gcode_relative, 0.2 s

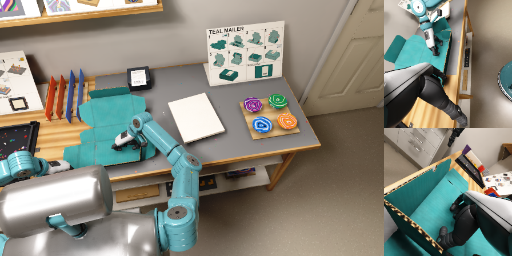R 566 -44 800, 1 -3 -100, 7 100 -3, 30, tips 16 16 107, 16 77 107, 6 44 74. L 391 186 908, -17 18 -97, -69 68 25, 71, tips 15 12 123, 15 -105 124, 6 -43 74. Base. Camera -115 -246 1887, 57 -9 -82, -16 -99 0

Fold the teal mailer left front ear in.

T1 G91 G1 X0.0 Y0.0 Z0.0 A0.0 B0.0 C0.0 S36.4
T1 M100 (index) -0.2 1.1 0.0
T2 G91 G1 X3.0 Y0.8 Z-25.0 A0.0 B0.0 C0.4 S71.1
